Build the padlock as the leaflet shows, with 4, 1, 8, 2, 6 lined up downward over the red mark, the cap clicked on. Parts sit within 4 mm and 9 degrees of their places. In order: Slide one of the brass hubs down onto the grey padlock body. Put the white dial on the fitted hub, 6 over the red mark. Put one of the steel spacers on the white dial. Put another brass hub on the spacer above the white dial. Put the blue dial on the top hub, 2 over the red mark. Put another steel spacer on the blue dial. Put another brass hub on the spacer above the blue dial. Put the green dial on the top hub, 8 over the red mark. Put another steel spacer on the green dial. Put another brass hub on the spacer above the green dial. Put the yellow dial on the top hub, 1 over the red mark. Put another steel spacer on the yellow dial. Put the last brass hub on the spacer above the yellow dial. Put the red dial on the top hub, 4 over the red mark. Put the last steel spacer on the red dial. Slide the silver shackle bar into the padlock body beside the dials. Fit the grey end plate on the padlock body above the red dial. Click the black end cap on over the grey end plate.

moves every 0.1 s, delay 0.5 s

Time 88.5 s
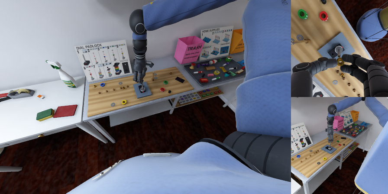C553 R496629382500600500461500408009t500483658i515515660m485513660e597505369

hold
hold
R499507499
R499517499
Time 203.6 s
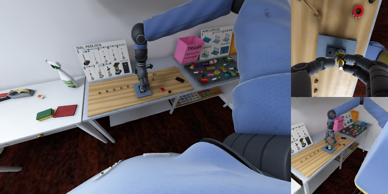C553 R496641383500600500541500409020t500477659i515520660m485520660e596515373

R520495501500501500500i500502500
R532511502
R540521503499502500500
R544525503500503500500e539519490
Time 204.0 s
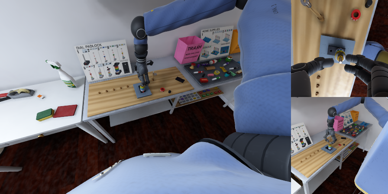C553 R496631382500600501541500409036t500470659i515529660m485528660e598510370

R545525502500503500500e538518488
R544525502500502500500e537519487
R544525502500502499500
R539523502501502499500
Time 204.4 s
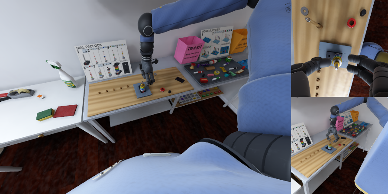C553 R509634384500600500539500408041t500467659i515531660m485531660e610512367

R533521502501502500500
R523516501
R514511500
R505505499
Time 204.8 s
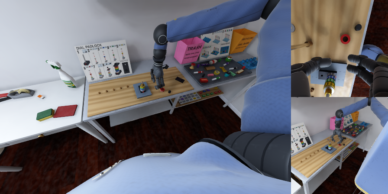C553 R527645385500600500536500407041t500467659i515531660m485531660e625520361

hold
hold
hold
hold
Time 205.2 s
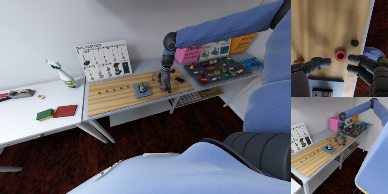C553 R538653386499600500534500406041t500467659i515531660m485531660e634526358

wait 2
R499504499
R498511500e495506504
R498514500
R499512500
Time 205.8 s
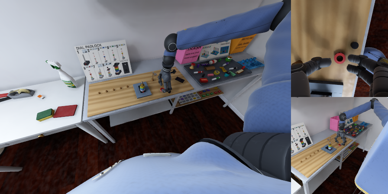C553 R538654386500600500534500406041t500467659i515531660m485531660e634526357

R500509498
R500506498
hold
hold
Rt500506500i500496500m500496500
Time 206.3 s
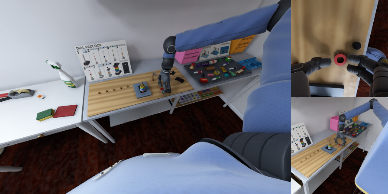C553 R538658386500600500534500406041t500467659i515531660m485531660e633528359

Rt500507500i500495500m500495500
Rm500495500
Rt500503500i500495500m500495500
Rt500499500i500495500m500495500
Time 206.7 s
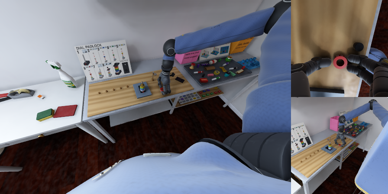C553 R538661386500600500534500406041t500467659i515531660m485531660e633529359

Rt500498500i500500501m500499500
Rt500500498i500500499m500500499
Rt500503498i500499499m500499499
hold
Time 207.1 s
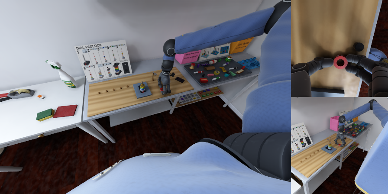C553 R538661386500600500534500406031t500473659i515526660m485526660e633529359

R499493499t500504499i500497499m500497499
R498485499500498500500
R493473498500489500500m500496499
R487466496500479500500i500496499e493479499
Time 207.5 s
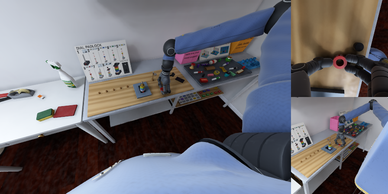C553 R538661386500600500534500406030t500472658i515525660m485525660e633529359

R482464495500472500500e487476501
R479466494500468499500e487476502
R479468495500466500500e485479502
R481470496500466500500e487480501
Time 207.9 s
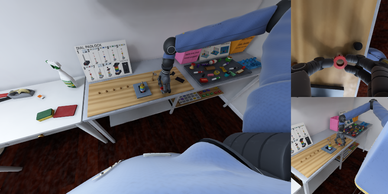C553 R537655386500600500540500408028t500474658i515525659m485524660e633527358

R481473495500467500500e485483502
R479475495500467500500e484482502
R475479494500467500500
R471482493500466500500
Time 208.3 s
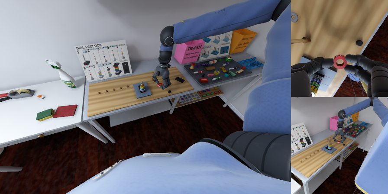C553 R530641384500600501576500435028t500473658i515524660m485524660e627516359

R468487492500466500500
R466490492500467500500e472489509
R465493492500469500500e470489509
R464495492500472501500e469493509
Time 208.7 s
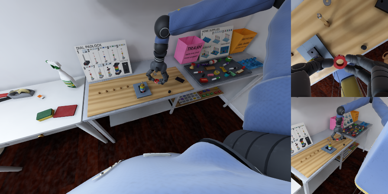C553 R521631383500600500598500478028t500473658i515524660m485524660e620507360

R471498493500480501500
R480499494500489500500
R490499496500495500500
hold
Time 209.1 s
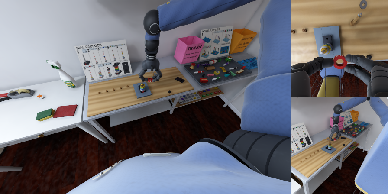C553 R507627380500600500597499526028t500473658i515524660m485524660e607502364

R500498499500500501500
hold
R499499499
hold
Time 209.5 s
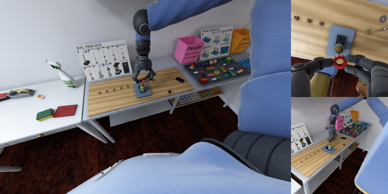C553 R499627378501600500589499545028t500473658i515524660m485524660e598500366

hold
hold
hold
hold
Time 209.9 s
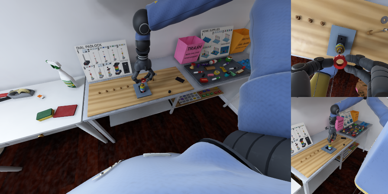C553 R498627378500600500589500545028t500473658i515524660m485524660e599500366

hold
R496504504500501500500
R493511509500502500500
R493519509500502500500
R496522506500502500500
R498518502
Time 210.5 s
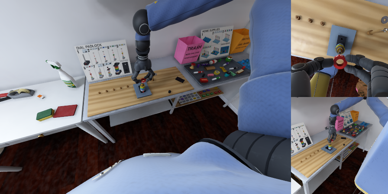C553 R499627378500600500589500545028t500473658i515524660m485524660e599500366

R499511499501501500500
R499507498
R499505499e499503502
R500503499
